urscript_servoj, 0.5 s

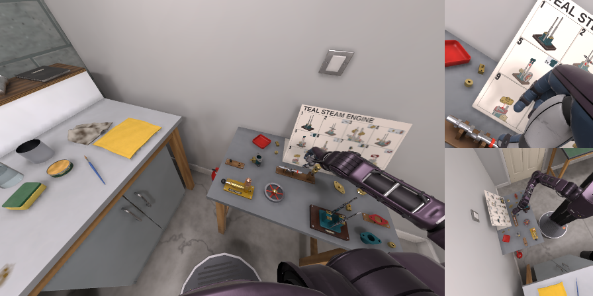R joints -30 73 14 115 33 -49 71, 430 -419 152, 22 11 -97, 84 -52 13, 18, tips 13 18 104, 13 60 105, 5 36 63, -8 34 56, -18 33 50. Torso joints 691. Base. Camera 128 -17 650, 65 -11 -75, -17 -99 0
servoj([-0.5153, 1.2747, 0.2499, 2.0128, 0.5756, -0.8627, 1.2471])
rq_move(199)
set_thumb([0.013, 0.018, 0.104])
set_index([0.013, 0.060, 0.105])
set_middle([0.005, 0.036, 0.063])
set_ring([-0.008, 0.034, 0.056])
set_little([-0.018, 0.033, 0.050])
set_torso([0.691])
set_base([0.000, 0.000, 0.0000])

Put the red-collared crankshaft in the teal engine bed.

servoj([-0.0622, 1.0681, -0.2215, 1.7034, 0.4357, -0.7464, 1.1464])
rq_move(200)
set_thumb([0.012, 0.018, 0.104])
set_index([0.012, 0.061, 0.105])
set_little([-0.017, 0.033, 0.050])
set_base([0.000, 0.000, -0.0001])
